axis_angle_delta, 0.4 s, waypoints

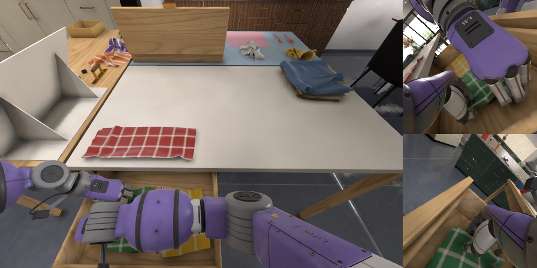R 253 287 693, 11 -5 -99, 0 100 -5, 20, tips 15 29 124, 21 64 125, 4 64 125, -13 65 122. L 351 285 693, 10 7 -99, -1 100 7, 20, tips 15 -29 124, 21 -65 125, 4 -65 125, -13 -65 122. Base. Head 0 50. Camera 179 0 1252, 64 0 -77, 0 -100 0

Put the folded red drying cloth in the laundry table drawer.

right position: 0.0 -0.7 7.2; rotation: 0.79 0.62 0.02 1.1; gripper: 2.1; thumb: 0.0 -0.2 0.0; index: 0.0 0.2 0.0; middle: 0.0 0.1 0.0; ring: 0.0 0.2 0.0
left position: 0.1 -0.5 7.1; rotation: -0.82 0.54 0.19 0.3; gripper: 2.1; thumb: 0.0 0.1 0.0; index: 0.0 -0.1 0.0; middle: 0.0 -0.1 0.0; ring: 0.0 -0.2 0.0
base: 0.0 0.0 0.0
head: 0.1 -0.2
